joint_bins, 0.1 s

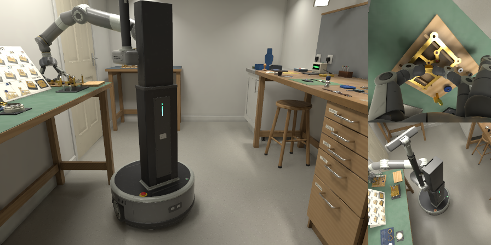R joints -52 68 -21 54 -1 75 109, 594 481 904, 0 -6 -100, -9 -99 6, 12, tips 0 -21 157, 30 120 161, 0 15 159, -30 119 161. Torso joints 841. Base. Camera -1385 684 1130, 79 -54 -30, -57 -82 0

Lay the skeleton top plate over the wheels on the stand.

127 124 128 132 128 128 128 0 128 129 128 128 125 130 128 127 128 128 126 130 128 128 128 128
